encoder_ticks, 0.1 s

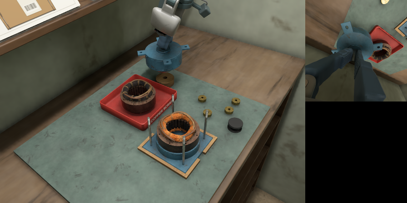R joints 44 45 74 17 45 -49, 593 -475 166, 34 -4 -94, 11 99 -1, 11. Torso joints 248. Camera 412 180 545, 25 -71 -66, -96 -28 -6
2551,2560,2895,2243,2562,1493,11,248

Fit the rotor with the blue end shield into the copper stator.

2551,2555,2899,2244,2560,1492,0,248
